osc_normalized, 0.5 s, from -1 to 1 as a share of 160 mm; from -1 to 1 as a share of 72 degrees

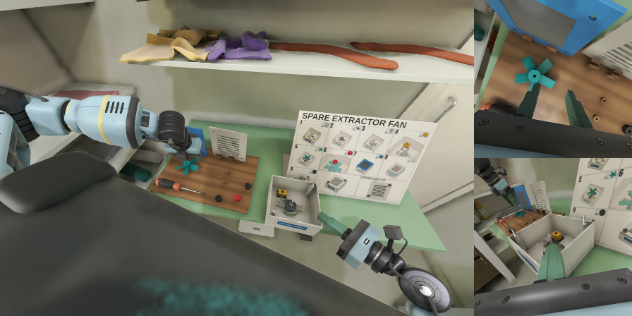R 388 -125 950, 47 84 -25, 87 -49 0, 0. L 426 367 955, 30 12 -94, 35 -94 -1, 44. Base. Camera 114 33 1418, 61 27 -74, 41 -91 0

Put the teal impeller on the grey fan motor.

[0.000, 0.000, 0.000, 0.000, 0.000, 0.000, 1.00, -0.031, 0.236, -0.079, 0.005, -0.023, 0.011, 0.21, 0.000, 0.000, 0.000]
